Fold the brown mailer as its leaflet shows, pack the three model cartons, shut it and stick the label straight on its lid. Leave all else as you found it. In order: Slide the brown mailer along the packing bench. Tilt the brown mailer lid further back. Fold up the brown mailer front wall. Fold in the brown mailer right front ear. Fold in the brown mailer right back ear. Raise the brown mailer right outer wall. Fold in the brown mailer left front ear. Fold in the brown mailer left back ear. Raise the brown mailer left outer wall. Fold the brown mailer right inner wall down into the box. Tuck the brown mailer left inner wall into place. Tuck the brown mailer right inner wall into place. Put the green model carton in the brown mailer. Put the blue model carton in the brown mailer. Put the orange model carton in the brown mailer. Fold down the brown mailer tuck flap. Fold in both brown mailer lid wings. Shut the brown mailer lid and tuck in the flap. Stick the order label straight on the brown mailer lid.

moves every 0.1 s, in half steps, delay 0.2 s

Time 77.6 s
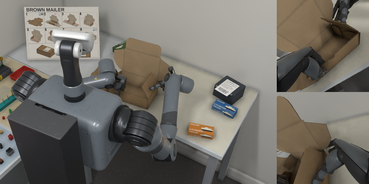C542 R530784579419553524546535582072t516487621i529605623m506544575r487540567e534768463 L486792572494599488450486414000t517462622i524448624m506449624r487451620e391759530

R473520495500498500500t500497499i500498500
R485524498503490497500i500497501
R497526503506482497500t498499500i499495501 Lm500505498r500504498
R506528503509482495500t497500500i500494502
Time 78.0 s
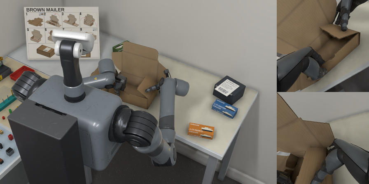C542 R526786578419553524546534582076t519482619i529605623m506544575r487540567e534770459 L486792572494599488450486414000t517462622i524448624m506449624r487451620e391759530

R510526502512484492500t495502500i499493502
R508522500t493503501i499494502
R506516500504494496500i499493502
R504516499i499493502
